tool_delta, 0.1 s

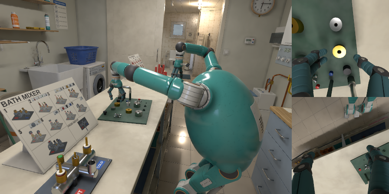R 250 300 1317, 0 100 1, -58 1 -82, 126, tips 0 -75 146, 12 74 147, -12 74 147. L -190 441 1214, 2 100 0, -93 2 37, 67, tips 0 42 145, 12 -41 147, -12 -41 147. Base. Camera 501, 1 33 95, 100 -5 0

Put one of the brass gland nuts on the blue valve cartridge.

R500500500 L501499504499501500495t500496501i500504500m500504500 B500500500
